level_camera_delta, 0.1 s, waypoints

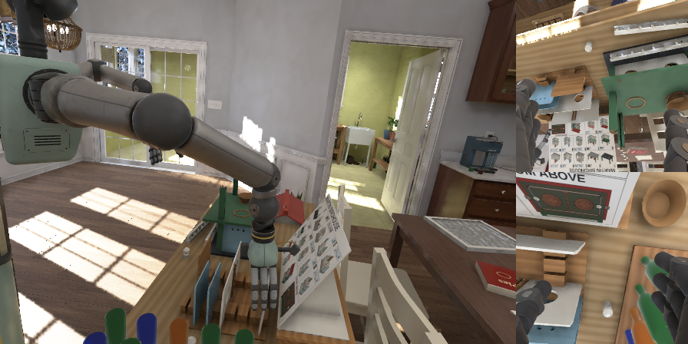R 55 503 655, 7 100 -2, 8 -3 -100, 106, tips 0 -63 145, 23 61 147, 0 61 147, -23 61 147. L -362 302 1211, 40 89 -20, 44 1 90, 126, tips 0 76 145, 23 -74 147, 0 -74 147, -23 -74 147. Base. Camera 709, 2 27 96, 100 -9 0

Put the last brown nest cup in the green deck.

R540526432500495500499t500501500i500500500m500500500r500500500 L500499501500500500499t500500500i500500500m500500500r500501500 B500499500
